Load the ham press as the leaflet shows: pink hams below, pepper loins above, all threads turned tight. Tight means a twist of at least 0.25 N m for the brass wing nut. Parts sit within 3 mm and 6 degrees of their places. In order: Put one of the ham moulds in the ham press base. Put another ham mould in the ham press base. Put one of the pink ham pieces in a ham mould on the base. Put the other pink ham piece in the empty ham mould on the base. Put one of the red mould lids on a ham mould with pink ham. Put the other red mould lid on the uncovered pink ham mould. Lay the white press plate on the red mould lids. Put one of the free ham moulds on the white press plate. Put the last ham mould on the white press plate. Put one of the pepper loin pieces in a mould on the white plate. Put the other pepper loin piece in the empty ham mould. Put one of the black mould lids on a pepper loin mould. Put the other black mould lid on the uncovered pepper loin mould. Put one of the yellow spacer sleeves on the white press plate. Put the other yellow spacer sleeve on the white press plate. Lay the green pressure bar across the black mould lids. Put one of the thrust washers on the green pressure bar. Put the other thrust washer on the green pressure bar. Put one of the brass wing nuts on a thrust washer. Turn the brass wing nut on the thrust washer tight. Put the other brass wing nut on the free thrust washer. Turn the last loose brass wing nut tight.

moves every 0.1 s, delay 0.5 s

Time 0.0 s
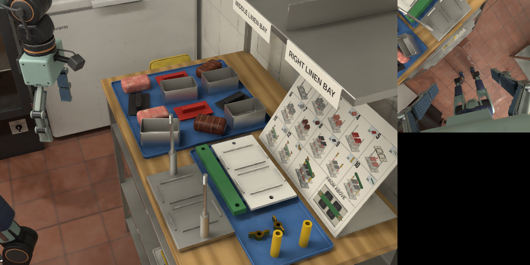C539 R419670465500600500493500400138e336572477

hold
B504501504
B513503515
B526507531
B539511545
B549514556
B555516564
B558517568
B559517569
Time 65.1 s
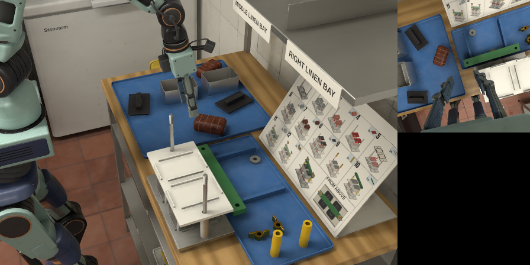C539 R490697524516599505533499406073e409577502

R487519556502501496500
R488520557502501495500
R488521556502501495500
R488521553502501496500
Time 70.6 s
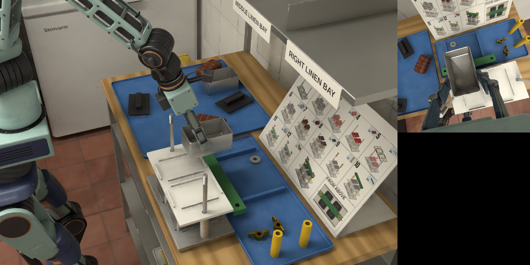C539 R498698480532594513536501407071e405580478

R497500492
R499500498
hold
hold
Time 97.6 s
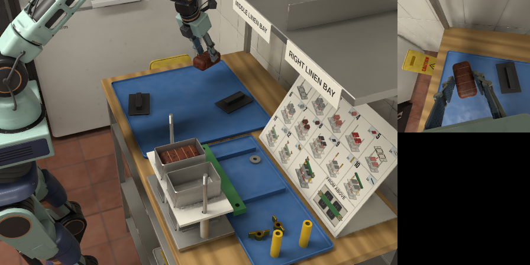C539 R503710611528591529572500430053e436600533

R499480439500505500500
R500482438500506501500
R501484438500506501500
R501486437499505500500e478490474
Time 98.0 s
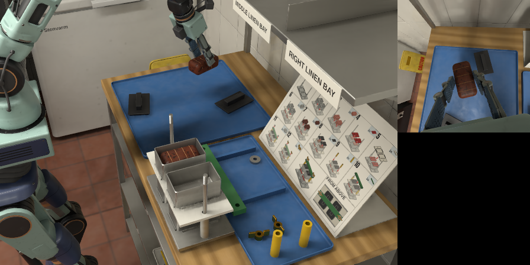C539 R502700585530592526566500424053e426587518

R501487436499505500500
R501489436500506500500
R500492437500506500500
R499494436499505500500
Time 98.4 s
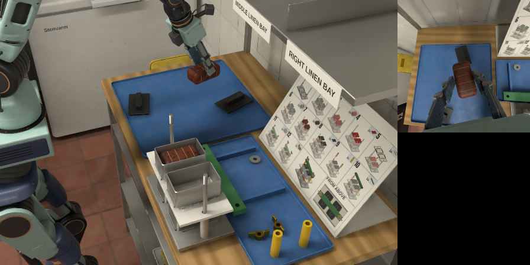C539 R502691554532592524558500419053e415580504

R499495435499505500500
R499496437500506500500
R498497437500506500500
R495499436500505500500
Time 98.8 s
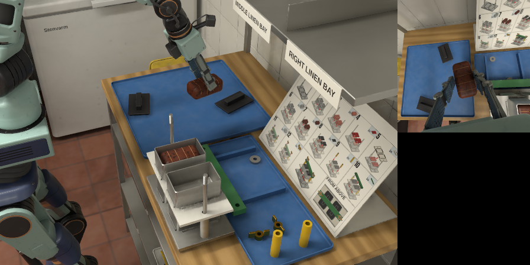C539 R502687530534592521552500415053e406577495

R493501437499505500500
R492502437499505500500
R491504439500505500500
R489506441
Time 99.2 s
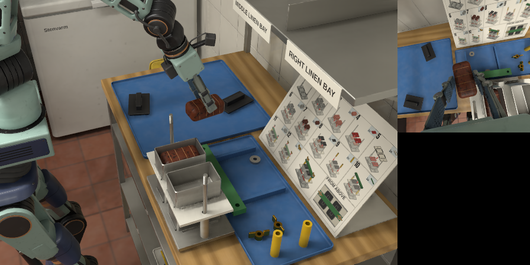C539 R502686502536592519545500411053e402576489

R490507450500502500500e497507477
R492507464
R495505479
R498501491
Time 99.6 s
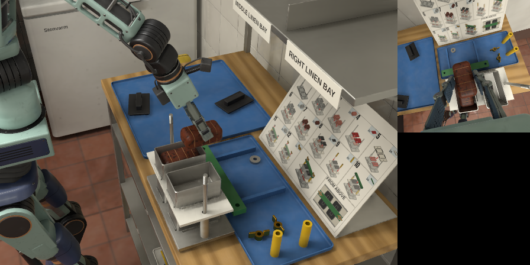C539 R499687474537591516539500408053e400577482

hold
R500499500
hold
R500500500
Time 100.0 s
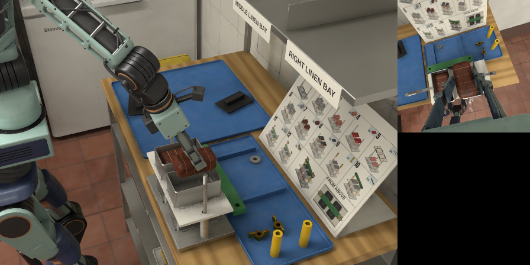C539 R495690457537591516537501407053e400580474

hold
hold
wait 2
R501506500
R502514500499500499500
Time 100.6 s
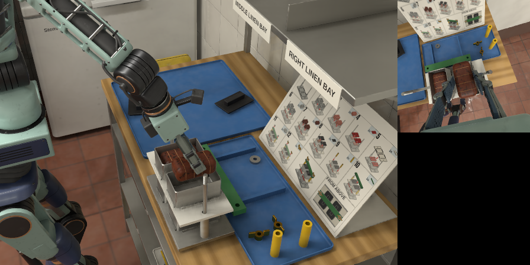C539 R495690456537592515537500407053e400580474

R501519500
R500518500
R500514500
R500508500
R499503500
R500501500500500500516
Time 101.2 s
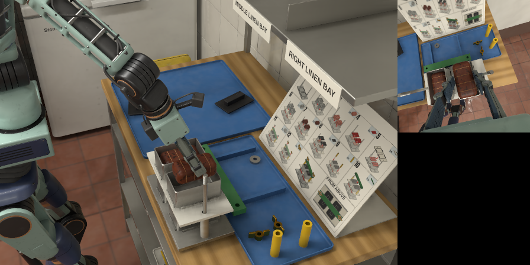C539 R496694456538591515537499407053e401581471

hold
hold
hold
hold
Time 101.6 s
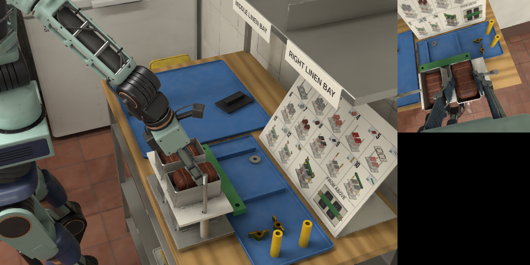C539 R496700456538591515537499407053e403583469

hold
hold
hold
hold
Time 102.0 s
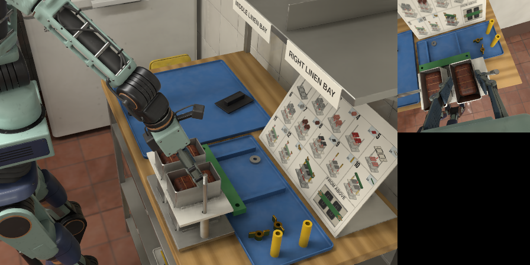C539 R496700456538591514537499407070e403583469

hold
R500491502
R502483508500499500500
R506481526500497501500
R511485544500496501500
R514495554500496501500
R515504558500496500500
R515511557500496500500
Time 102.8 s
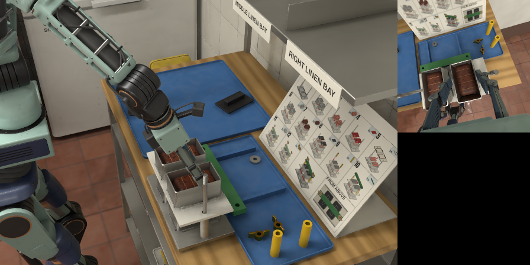C539 R496696458538591515538499407070e402582471

R515514557500495501462
R515516557500495501500
R515517557500495500500
R514518557500495500500
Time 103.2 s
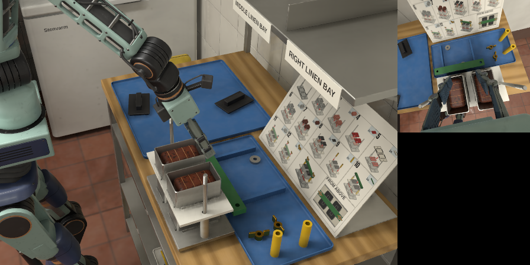C539 R502693480536592517543500410070e405580480

R514518556500496500500
R515518556500496500500
R515518556500495500500
R515518556500495500500
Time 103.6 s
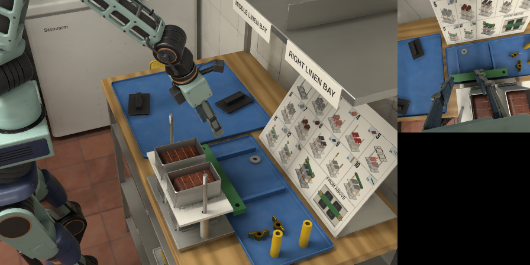C539 R509701508533592519550500414041e415582486

R515518555500496500500
R515518556500496499500
R515519556500496499500
R514519556501495500500
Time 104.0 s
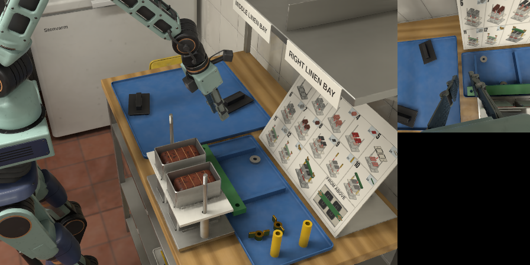C539 R514708530531593521556500417032e428588496

R514518554501496500500
R514516551500497499500
R512515545500498499500
R508510532
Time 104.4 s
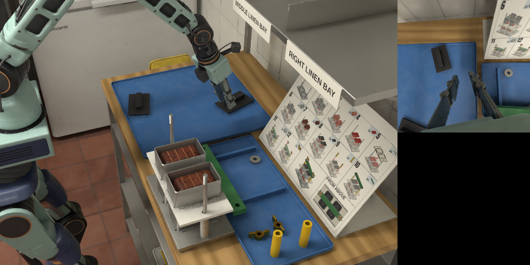C539 R521717555530593522561500421032e439596510

R505506517
R503502507
R501500502
hold
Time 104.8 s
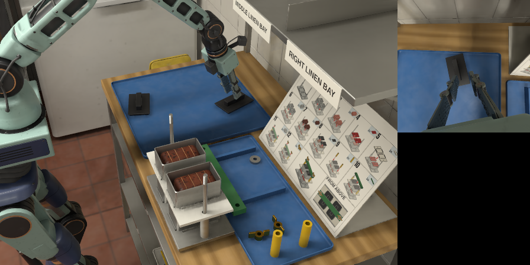C539 R526724578528593524565500424032e446607523

hold
hold
R500507500500501500500
R499514500
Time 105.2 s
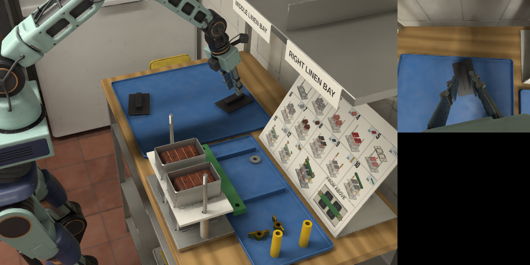C539 R528726582529593524565500424032e447610527

R499519500500501500500
R500518499500501500500
R500514500
R500509501500500500480
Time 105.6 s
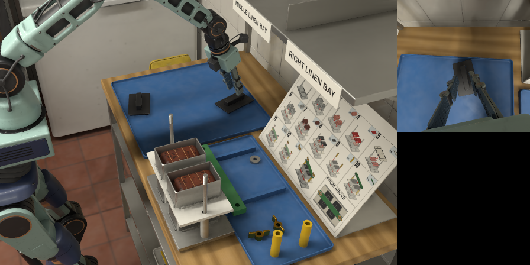C539 R527727582529593524564500423032e448610527

R500505500
hold
R500501500
hold
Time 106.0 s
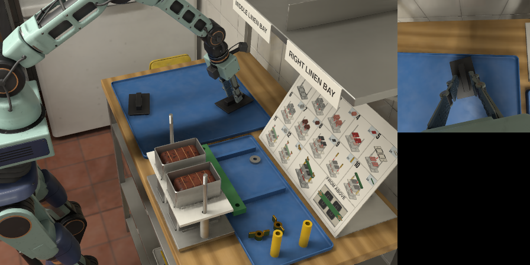C539 R527734582529593524563500423032e450614529

hold
R499490499500500500493
R499478496500501500504
R497463485500502500500
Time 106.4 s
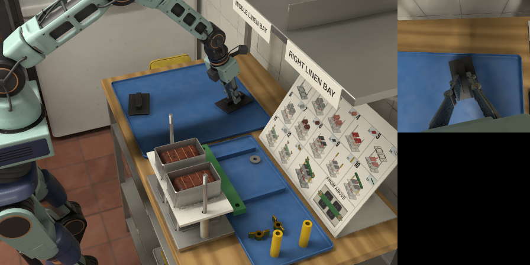C539 R527735582529593524563500423017e450615529

R493455471500503500500
R489456458500504501500
R488462451500504501500
R488467447500504501500
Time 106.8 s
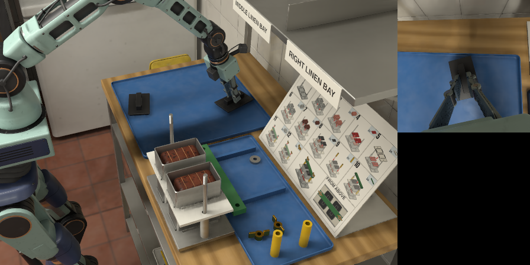C539 R527731581529593523563500422017e448612528

R488470445500504501500
R488473442500504500500
R488476441499504500500
R488478440499505501500
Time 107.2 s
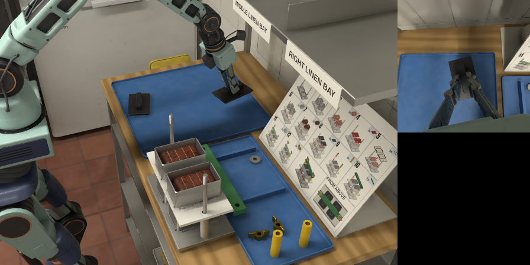C539 R523713565531593522558500419017e438597516

R487480440500505501500
R486484440500504500500
R485487439500504500500
R485489439500504500500
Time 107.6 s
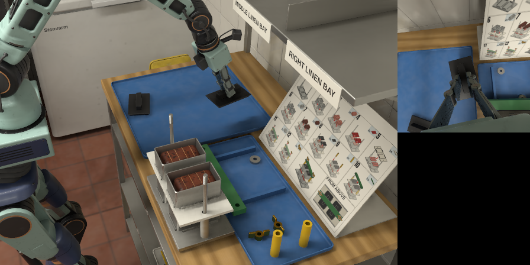C539 R518701540532593520553500415017e427586503

R484491438499504501500e480494481
R482494438499505501500
R482496438500505500500
R481499439500504500500
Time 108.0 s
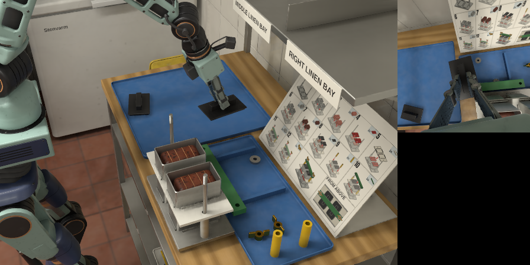C539 R512693513533593518547500412017e415581493

R481501440500504500500
R481504444500503500500
R483506451499502500500
R488506464
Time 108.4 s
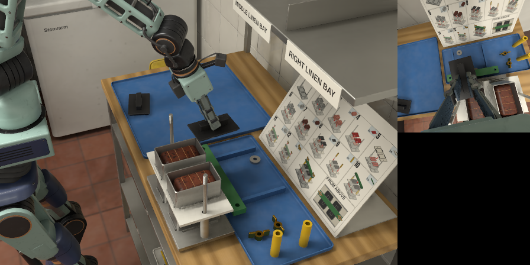C539 R505690486534593516541500409017e407579486

R493505479
R497502491
R499500498
hold
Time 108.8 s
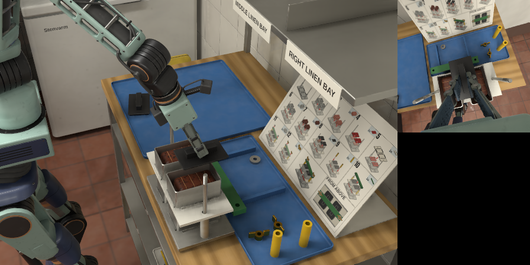C539 R497692462535593514538500407017e404579478

hold
R500500500
hold
hold
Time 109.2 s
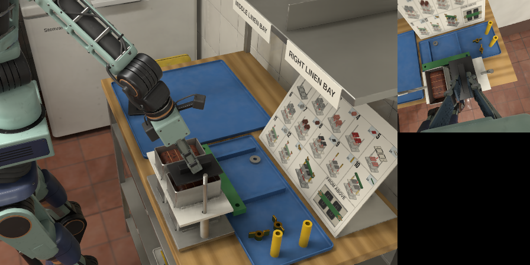C539 R495693456535593514537500407017e403580476

R499507500501500500500
R499513500501499499500
R499513500
R499508500
R500504501
hold
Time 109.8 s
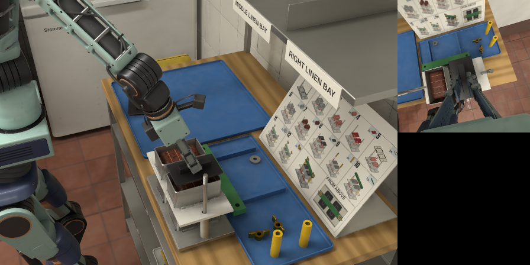C539 R495694456535593514537500407017e404580476

hold
hold
R500500500500500500511
hold
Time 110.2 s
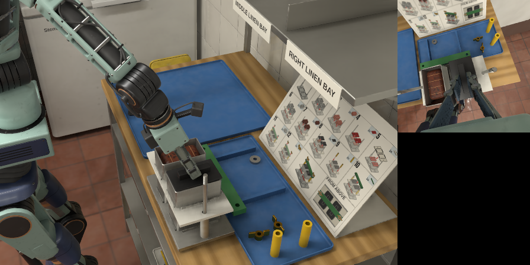C539 R494698456536592515538500407017e405581474

hold
hold
R500495500
R500486500500499500500
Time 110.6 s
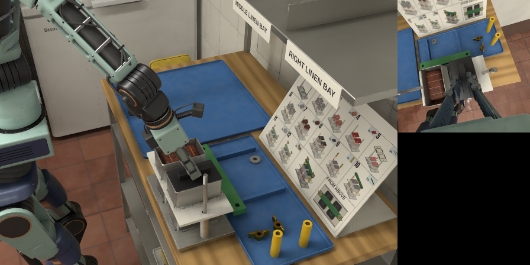C539 R495698456535592515538500407019e405582474

R500476509498496500500
R501468525496492501500
R502469542495488502500
R502479554495485503500
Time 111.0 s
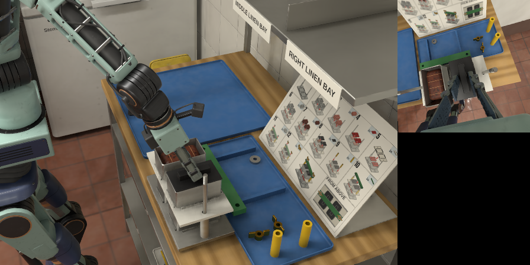C539 R495698456535592515538500407028e405581474

R500491559495484503500
R498499561495484503500
R494505560495483503500
R490510560496483503500
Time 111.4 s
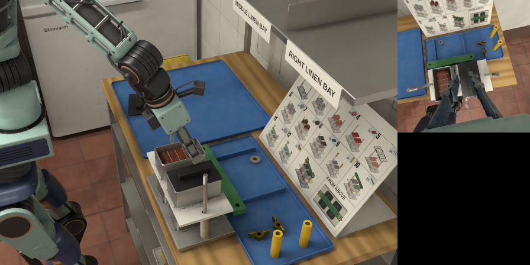C539 R495685466533593514548496412028e400577483

R486515557496484503504
R483519554496484503500
R478521554497483503500
R474521551498483503500
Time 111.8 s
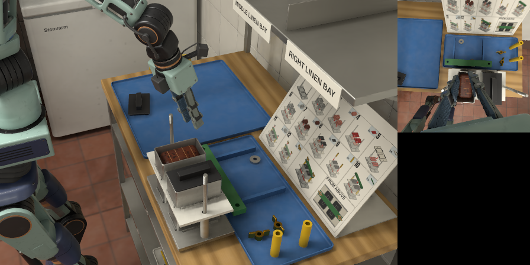C539 R494684492525596513568492427028e399575492

R471522550498483503500
R470523548498483503500e510502505
R469524547498483503500e514504505
R470524547498483503500e518506507
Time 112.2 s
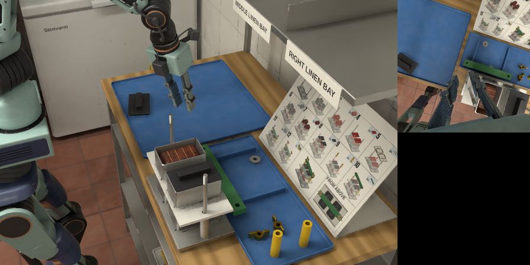C539 R486692517518598512584491447032e401575497

R471525548499483503500
R471526548499483503500
R472527548499484503500
R473527548500485503500
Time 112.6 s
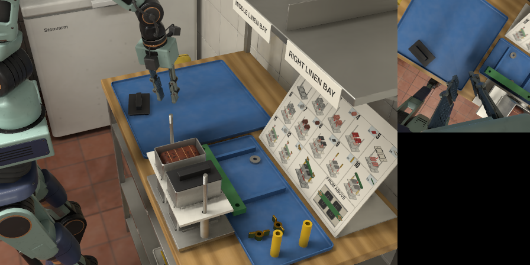C539 R472702538510599512596493471032e405576500

R475527546500487503500
R477524541500491502500
R481519534
R489512521501499500500
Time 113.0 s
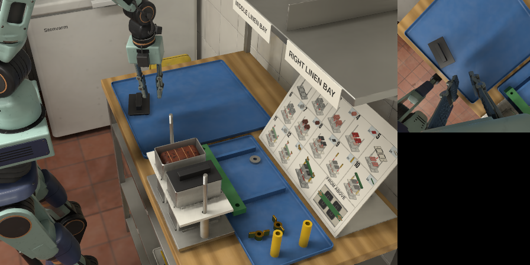C539 R458715562502599510600498499032e416580507

R494506510
R498502504
hold
hold
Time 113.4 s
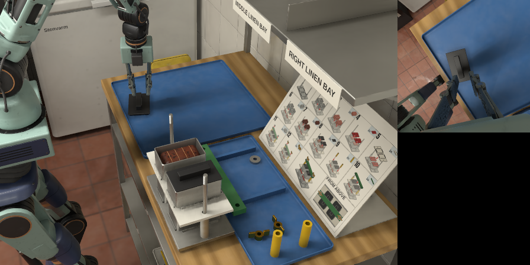C539 R449724577499600510599500510032e426587520

hold
R500500500
hold
hold
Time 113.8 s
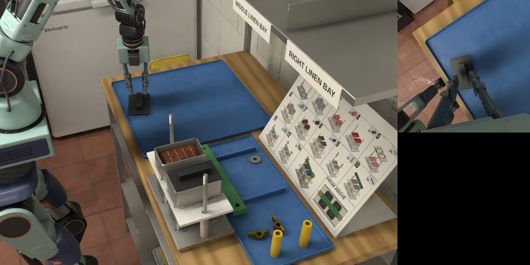C539 R448726580499599510599500511032e426588522

R500507500
R500515500500501500500
R500519501
R500519501500501500500
R500515500
R500509500500500500480
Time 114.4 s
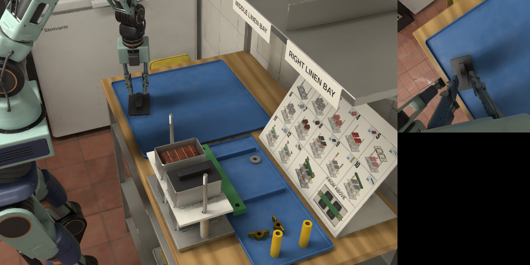C539 R448726580499599511599500510032e427589522

R500504500
R500502500
hold
hold
